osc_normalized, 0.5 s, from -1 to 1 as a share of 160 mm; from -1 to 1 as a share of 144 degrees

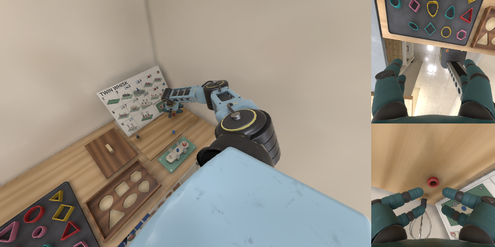R 524 -556 42, 19 -36 -91, 88 48 0, 29, tips 19 -23 109, 19 22 109, -19 23 109, -19 -22 109. L 328 363 289, 0 0 -100, 0 -100 0, 112, tips 19 66 131, 19 -66 131, -19 -66 131, -19 66 131. Base. Head -56 51. Camera 96 -64 688, 35 -53 -77, -83 -56 0

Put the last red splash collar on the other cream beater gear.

[0.039, -0.065, -0.144, 0.000, 0.000, 0.000, 0.49, 0.000, 0.000, 0.000, 0.000, 0.000, 0.000, 0.000, 0.000, 0.000, 0.000, 0.000, 0.000, 0.002, 0.000, 0.000, 0.000, 0.000, 0.000, -1.00, 0.000, 0.000, 0.000, 0.000, 0.000, 0.000, 0.000, 0.000, 0.000, 0.000, 0.000, 0.000, 0.000, 0.000, 0.000, 0.000, 0.000]
